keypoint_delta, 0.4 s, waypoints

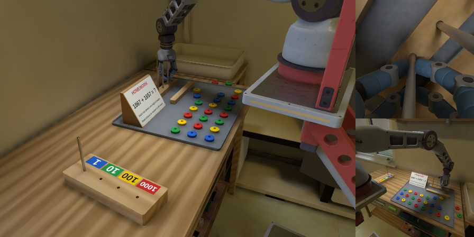R -55 522 1362, -2 100 6, -96 0 -29, 3, tips 18 -12 146, 18 7 146, -18 5 146, -18 -6 146. Base. Camera 587, 0 49 87, 100 -1 0

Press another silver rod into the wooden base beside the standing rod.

R500479500496499499504499501t500509495i500486493m500488494r500511495 B500500500
